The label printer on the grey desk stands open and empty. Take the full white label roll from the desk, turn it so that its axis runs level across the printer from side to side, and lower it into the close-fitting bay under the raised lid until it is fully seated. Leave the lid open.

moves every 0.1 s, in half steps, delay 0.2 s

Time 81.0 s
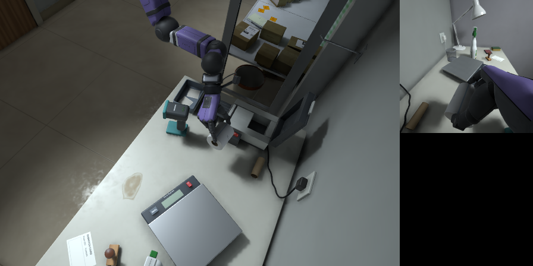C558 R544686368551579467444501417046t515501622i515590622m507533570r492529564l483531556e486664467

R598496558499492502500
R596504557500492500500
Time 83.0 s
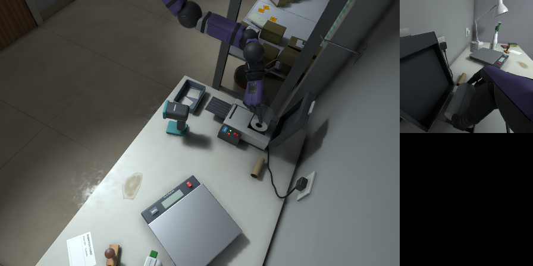C558 R582697391555579472453501412046t515501622i515590622m507533570r492529564l483531556e504654476

R501532498
R500534500
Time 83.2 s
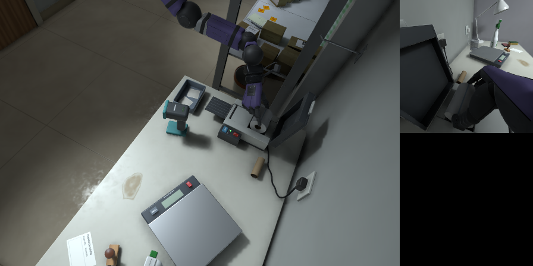C558 R582699391555579473453502412046t515501622i515590622m507533570r492529564l483531556e504654476

R500534500
R500528500
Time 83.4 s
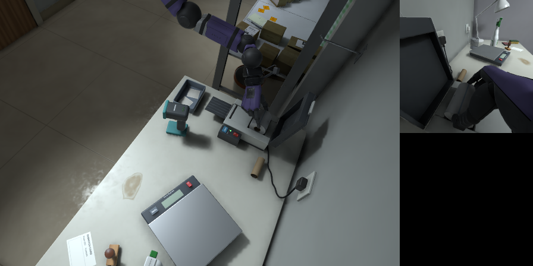C558 R582704391555579473453502412046t515501622i515590622m507533570r492529564l483531556e504654476

R500526500
R500520500
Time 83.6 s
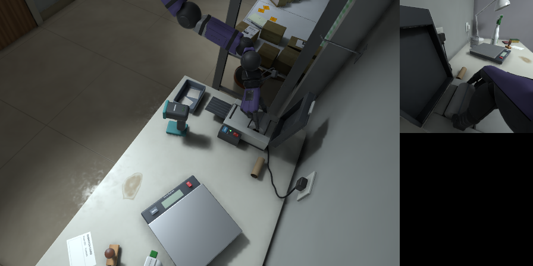C558 R582707391555579473453502412046t515501622i515590622m507533570r492529564l483531556e504654476

R501512498
R503506499
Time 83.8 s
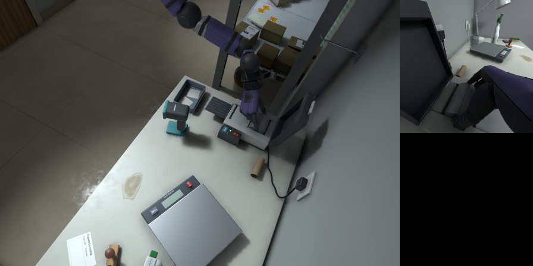C558 R582709391555579473453502412046t515501622i515590622m507533570r492529564l483531556e504654476

hold
R499502502
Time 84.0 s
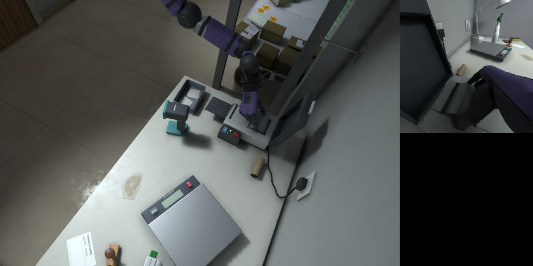C558 R582709391555579473453502412046t515501622i515590622m507533570r492529564l483531556e504654475

hold
hold
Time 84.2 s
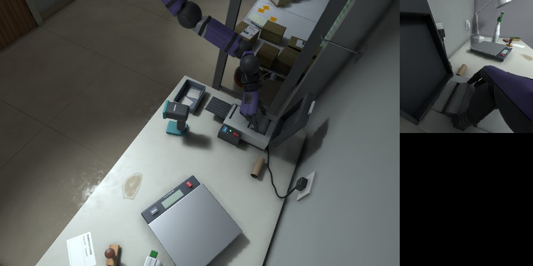C558 R582709391555579473453502412046t515501622i515590622m507533570r492529564l483531556e504654475

hold
Rt500514500i501488501r500500499
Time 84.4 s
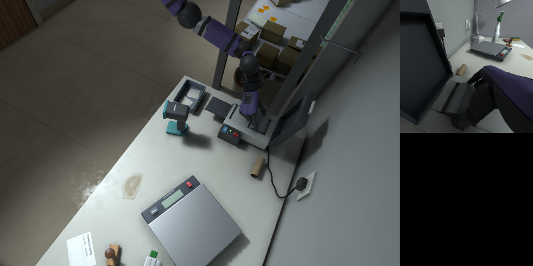C558 R582709391555579473453502412047t516500622i515592622m507533570r492529564l483531556e504654475

R500500500t499500500i500499500r500500499
Rt500498500i500501500r499500500
R500498500t500497500i500502500r499500500
R500496500t500496500i500502500r500500499
R500494500t500493500i500508498m500500505r500500503l500500502
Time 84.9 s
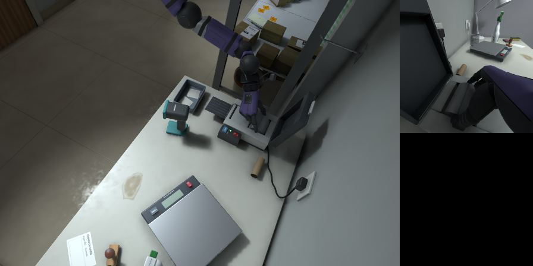C558 R582709391555579473453502412049t516499622i515593621m507533570r492528564l483531556e504654475

R500486500t500492500i501510497m500502509r500499505l500499506
R499474502m500502509r500501509l500499508
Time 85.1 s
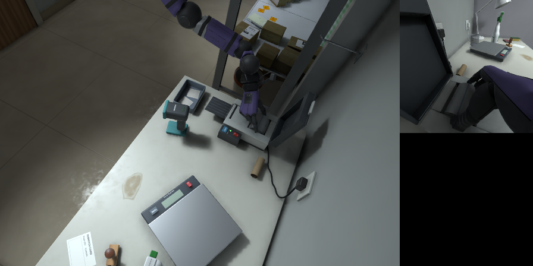C558 R582709391555579473453502412052t516496622i515594621m507533570r492528564l483531556e504654475

R492454505t499498500m499503509r500501506l500500506
R483436509m499502507r500501504l500501504
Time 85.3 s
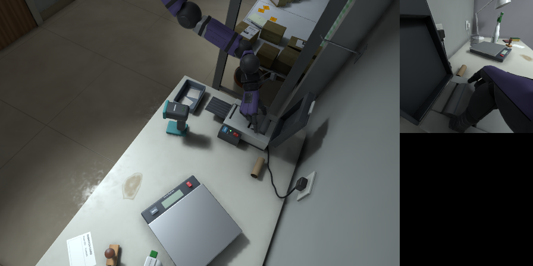C558 R582707391555579473453502412062t516491622i515601619m507533576r492528568l483530560e504654476

R473430514m499502506r499502505l500502507
R466434517m500501504
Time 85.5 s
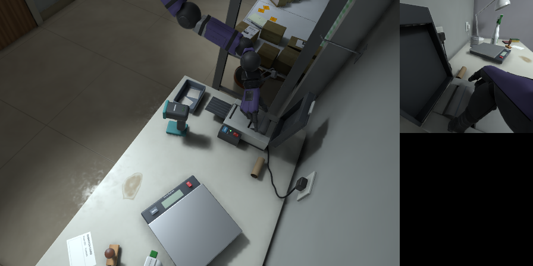C558 R581702391555579473453502412065t515489622i516603619m507535581r492529573l482530564e502656477

R470448515l500501503
R479464511l500501502
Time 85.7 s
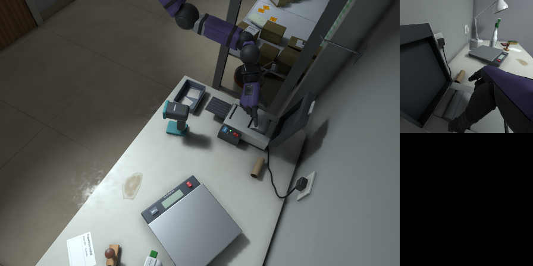C558 R577693394555579473453502412065t515490622i516603619m506536586r491531577l482532569e501658478

R492482505
hold
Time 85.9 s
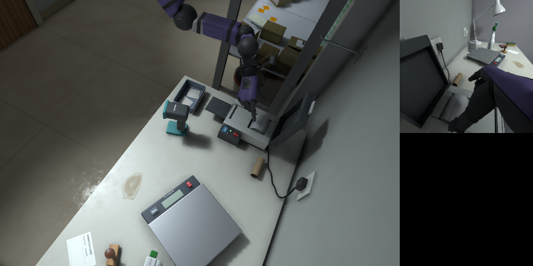C558 R575689395555579473453502412065t515490622i516603619m506536586r491531578l482532569e500659479

R500500500
hold
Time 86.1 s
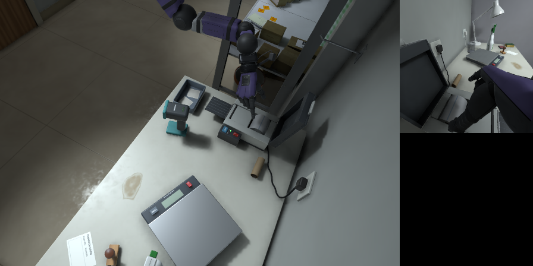C558 R575688395555579473453502412065t515490622i516603619m506536586r491531578l482532570e500659479

hold
hold
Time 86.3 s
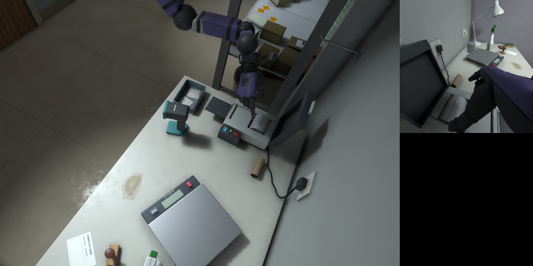C558 R574688395555579473453502412065t515490622i516603619m506536586r491531578l482532570e500659479

hold
hold
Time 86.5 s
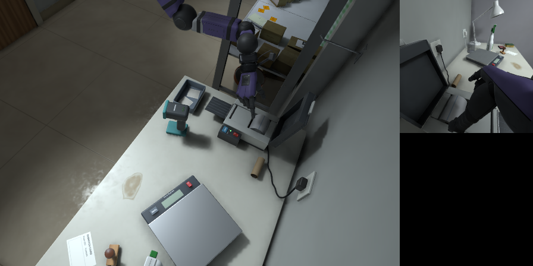C558 R575688395555579473453502412065t515490622i516603619m506536586r491531578l482532570e500659479

hold
hold
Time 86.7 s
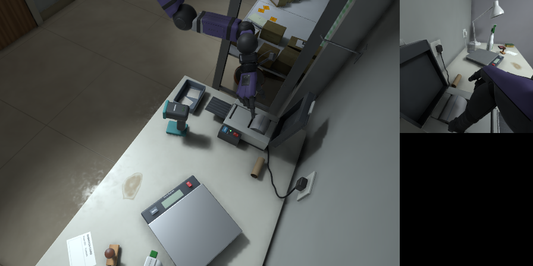C558 R575688395555579473453502412065t515490622i516603619m506536586r491531578l482532570e500659479

hold
hold
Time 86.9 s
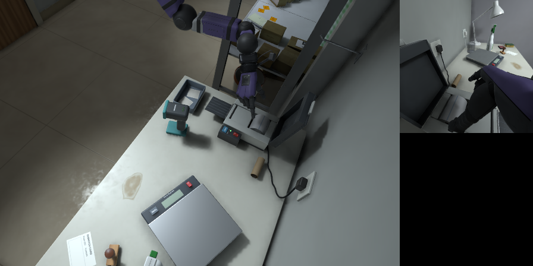C558 R575688395555579473453502412065t515490622i516603619m506536586r491531578l482532570e500659479

done
